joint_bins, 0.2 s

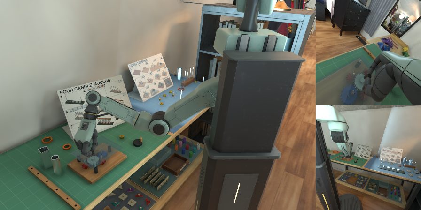R joints -78 41 73 38 -106 -68, 82 620 80, -1 -5 -100, -94 34 -1, 4, tips 23 38 128, 24 70 130, 8 54 76, -13 51 67. Torso joints 631. Base. Camera -801 357 821, 88 -5 -47, -4 -100 3

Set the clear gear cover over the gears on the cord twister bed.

128 127 126 127 130 126 0 128 128 128 128 128 128 128 128 128 128 128 128 128 128 128 128
